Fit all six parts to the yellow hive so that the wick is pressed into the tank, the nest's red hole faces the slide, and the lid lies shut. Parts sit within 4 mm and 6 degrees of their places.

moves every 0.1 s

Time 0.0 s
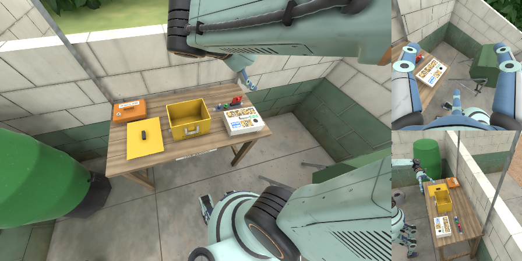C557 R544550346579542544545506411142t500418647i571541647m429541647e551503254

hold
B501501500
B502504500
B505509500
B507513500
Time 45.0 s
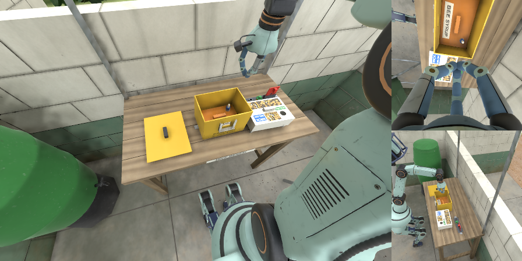C557 R544573363496600508500492600000t500493647i506504647m494504647e546507270

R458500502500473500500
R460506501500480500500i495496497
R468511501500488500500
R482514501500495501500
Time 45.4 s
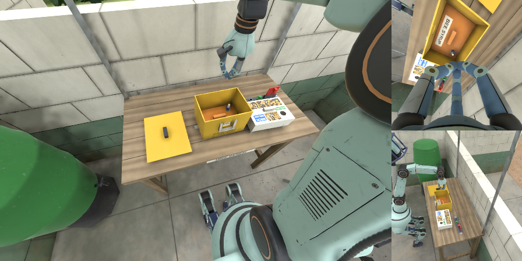C557 R529576364495600507474492596000t500493647i507504647m494504647e544508272

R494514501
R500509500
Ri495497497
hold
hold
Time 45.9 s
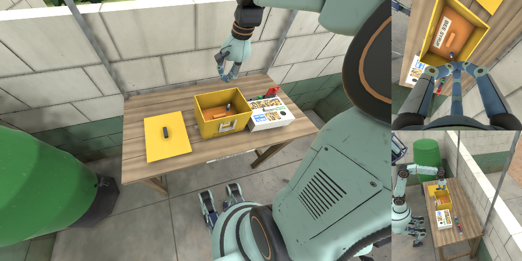C557 R528579364494600507474491596000t500493647i507504647m494504647e544508273

R504497500500501500500t500501498i497498497m503498497
R510495499501504500500t500490500i508504500m492504500
R520502499503512500500t500478500i519511500m481511500
R527510499505521500500t500476500i522513500m478513500
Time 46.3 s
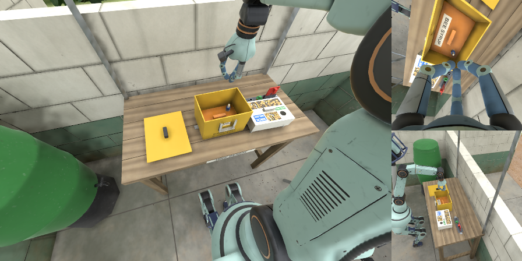C557 R533578364494599510482490598013t500484647i512507647m488507647e545507271

R527513499506527501500i517510500m483510500
R522511499507529502500
R519510499507531503500i503502500m497502500
R517509499506531504500t500501500
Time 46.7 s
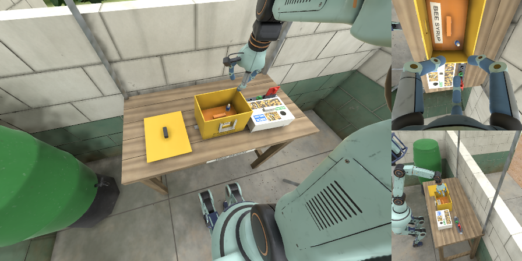C557 R543583364498598521525480595050t500467647i529516647m472516647e546506265

R518510499505531505500t500501500
R518509500504530506500
R518509500503529507500
R518509500502530507500
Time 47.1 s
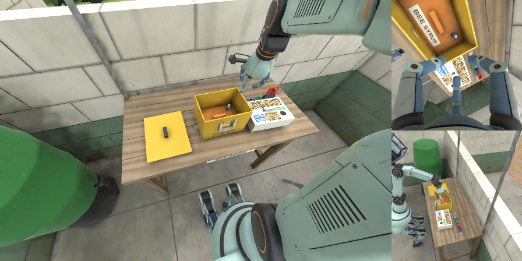C557 R551588364500596527566480572049t500468647i529516647m472517647e546505262

R518510499501531507500
R517510500501530507500
R518510500501530507500
R519509500501530507500
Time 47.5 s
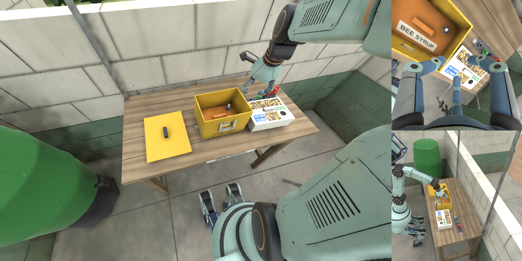C557 R559592364502596528593488534049t500468647i529516647m472517647e546505263

R518509499501530507500
R518509500501530507500
R518509500500530507500
R518510500500530507500
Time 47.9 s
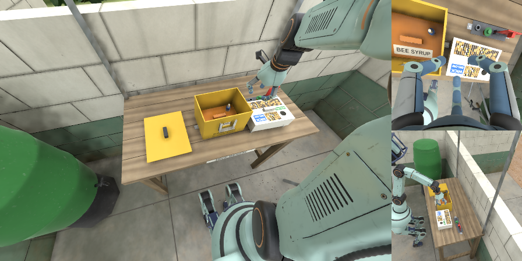C557 R567596364504596527599499488049t500468647i529516647m472517647e547506266

R518510500500530506500
R518509500499531506500
R518509500498531506500
R518509501496530506500
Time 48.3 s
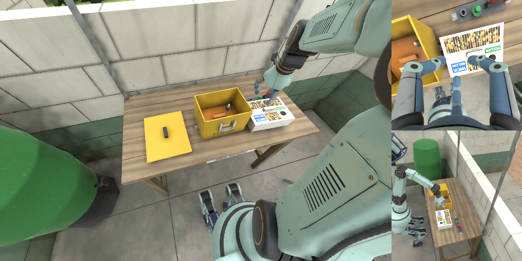C557 R575600363506597523583508445049t500468647i529516647m472517647e549507271

R517509501495530505500
R518509501494530504500
R519509501493530503500
R521511501492529503500
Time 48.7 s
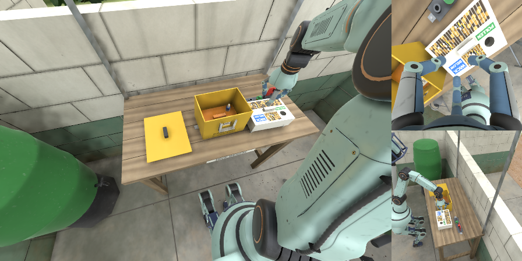C557 R584604364507599511550506413049t500468647i529516647m472517647e552510280

R523516501493525502500
R524520500494521501500
R516520500496512500500
R506517500498505500500
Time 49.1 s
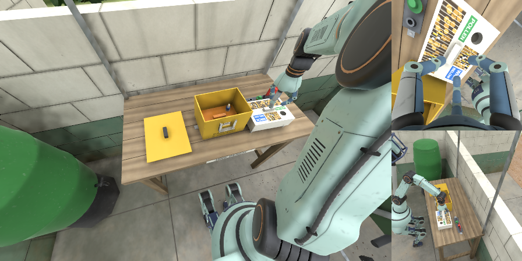C557 R592612363506600499522498402049t500468647i529516647m472517647e557516289

R500509500500501500500
R499503500
hold
R500500500
R500501500
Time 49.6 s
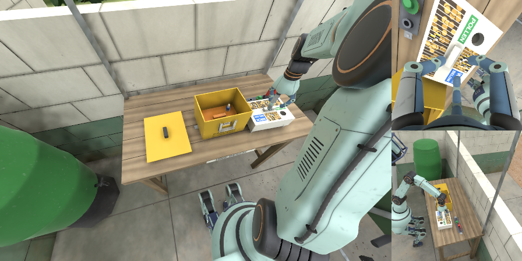C557 R593615363506600499521498402049t500468647i529516647m472517647e558516290

R500506500
R500513500
R500517500
R500518499
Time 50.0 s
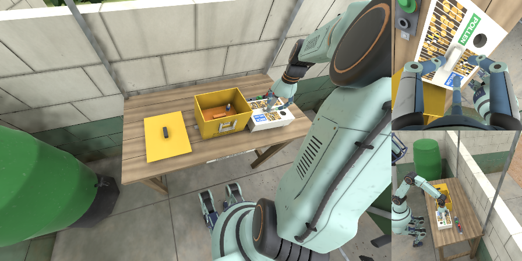C557 R593619363506600499521498402049t500468647i529516647m472517647e558517292

R500515499
R500512500t500505500i495497500m505497500
R500507500
Rt500505500m505497500
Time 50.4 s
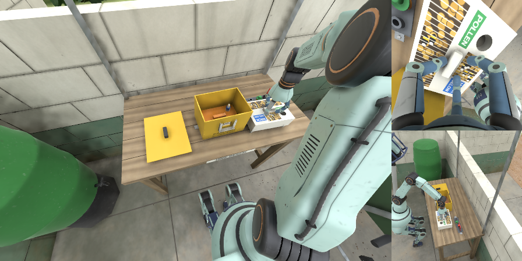C557 R593625363506600499521498402043t500471647i526515647m474515647e559518294

Ri495497500m505497500
Rt500500499i495497500m505497500
Rt500499500i495497500m505497500
Ri495497500m505497500
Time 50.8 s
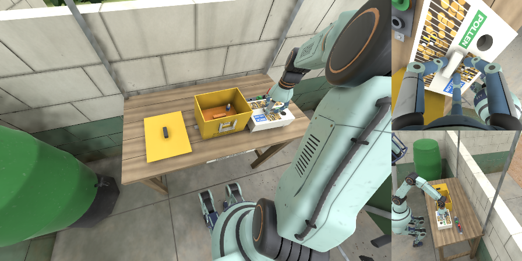C557 R593625363506600499521498402034t500472646i520512647m480512647e559518294

Ri495497500m505497500
Ri495497500m505497500
Ri495497500m505497500
Ri495497500m505497500
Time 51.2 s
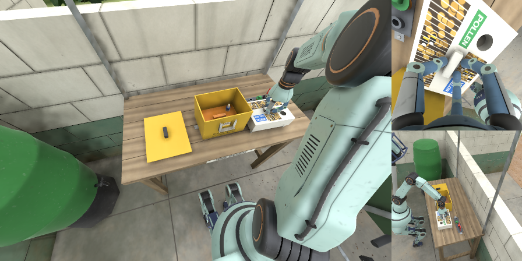C557 R593625363506600499521498402026t500471647i515509647m485509647e559518294

Ri495497500m505497500
Ri495497500m505497500
Ri495497500m505497500
Ri494497500m505497500
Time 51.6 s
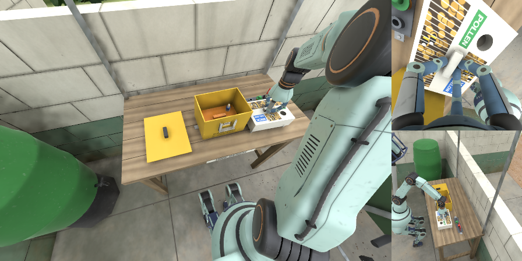C557 R593625363506600499521498402018t500471647i509505647m491505647e559518294

Ri494497500m505497500
Rt500509497i489494493m510494493
Rt500526489i472484476m528484476
Rt500538478i461478454m539478455
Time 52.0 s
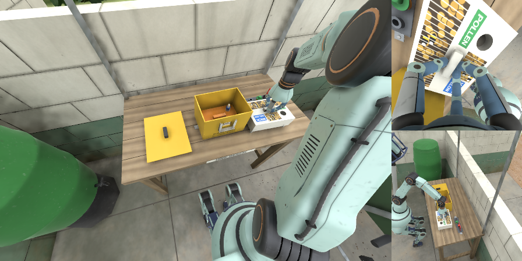C557 R593625363506600499521498402009t500474646i505503646m494503646e559518294

Rt500540474i460477449m541477450
R500497500i460477450
R500488500t500538475
R501477500
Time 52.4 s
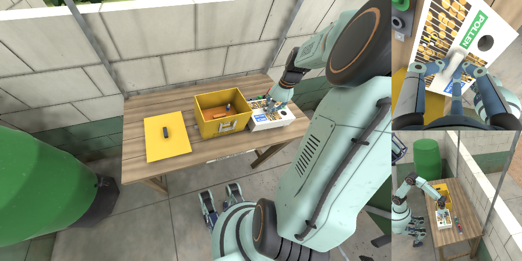C557 R593623363506600499521498402007t500476645i504503646m495503646e559518293

R501463500
R502449501
R502444500
R502445500
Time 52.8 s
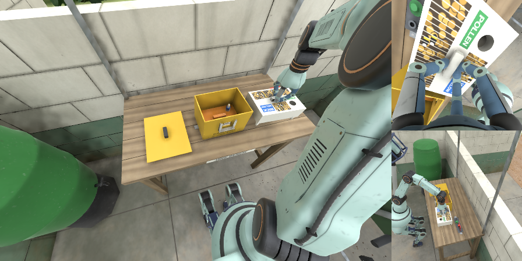C557 R593604363506600499521498402007t500476645i504503646m495503646e557514287

R502445501500498500500
R501448501500495500500
R498455501499486500500
R494464500499477500500
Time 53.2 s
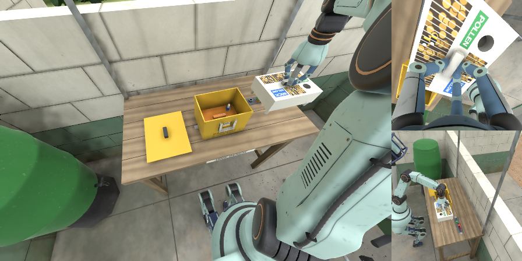C557 R593582364506600500531498405007t500476645i504503646m495503646e556512283

R487479500499472500500
R481491500499470500500
R478497500499469500500
R479498500500470500500
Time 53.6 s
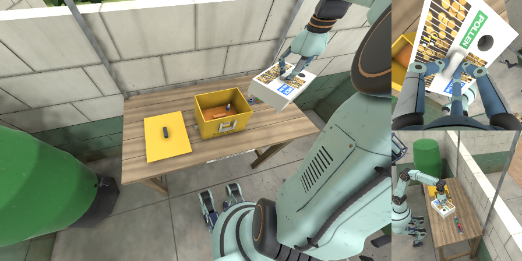C557 R586576364507600501569496428007t500476645i504503646m495503646e553511280

R479498500500469501500
R479498499499469500500
R479498499499469500500
R479498500499469500500
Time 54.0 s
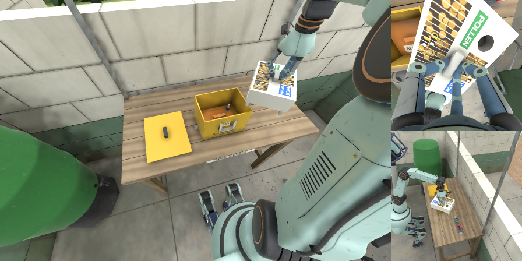C557 R577576363506600503594496467007t500476645i504503646m495503646e551509277

R479497500499470500500
R479497500500469500500
R479498499500468500500
R479498499499469500500
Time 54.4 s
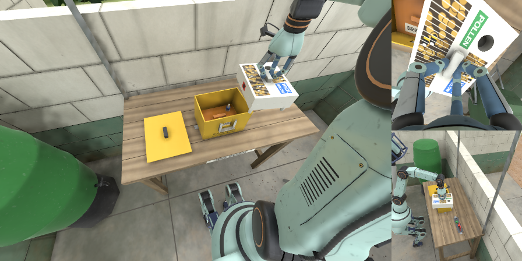C557 R568576363505600505599495514007t500476645i504503646m495503646e549508274

R479497500499470500500
R479497500500469500500
R479498500500469500500
R479498500500469500500
